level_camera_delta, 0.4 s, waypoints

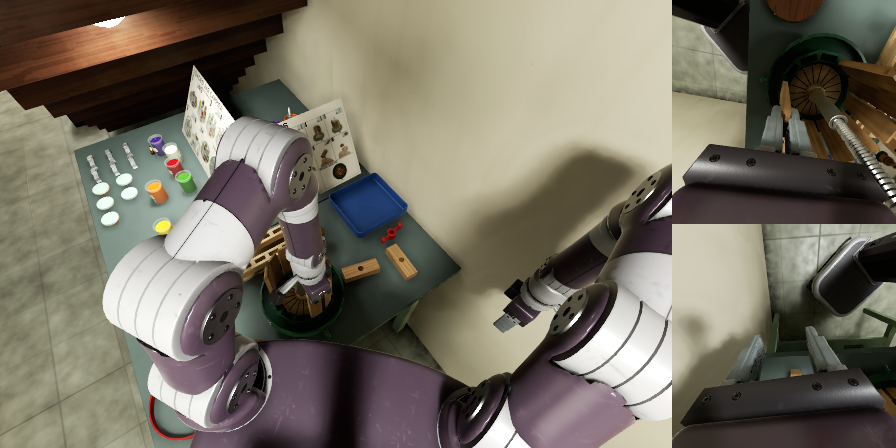R 410 755 253, 0 100 0, -76 0 -65, 60. L -57 754 309, 0 100 0, -55 0 84, 11. Base. Camera 971, 0 82 57, 100 0 0

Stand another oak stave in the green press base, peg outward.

R500500500 L501521500500500500489 B500500500
